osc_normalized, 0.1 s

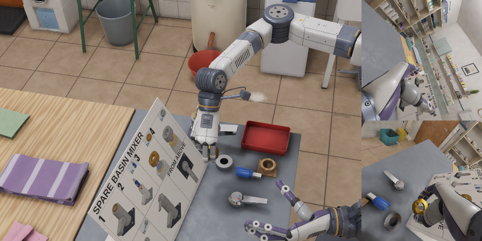R 603 -101 123, -1 0 -100, 29 96 0, 39, tips 15 18 124, 24 72 126, 6 73 126, -10 43 56, -22 42 51. L 520 233 337, 72 -67 15, -69 -70 18, 96, tips 15 12 123, 21 -106 124, 4 -106 125, -13 -107 122, -28 -104 102. Camera 685 781 1218, 0 -68 -73, -99 8 -7

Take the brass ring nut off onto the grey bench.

[-0.013, 0.076, -0.107, 0.000, -0.004, -0.039, 0.51, 0.000, 0.000, 0.000, 0.000, 0.000, 0.000, 0.000, 0.000, 0.000, 0.000, 0.000, 0.000, 0.000, 0.000, 0.000, 0.000, 0.000, 0.000, 0.000, 0.000, 0.000, -1.00, 0.000, 0.000, 0.000, 0.000, 0.000, 0.000, 0.000, 0.000, 0.000, 0.000, 0.000, 0.000, 0.000, 0.000, 0.000]
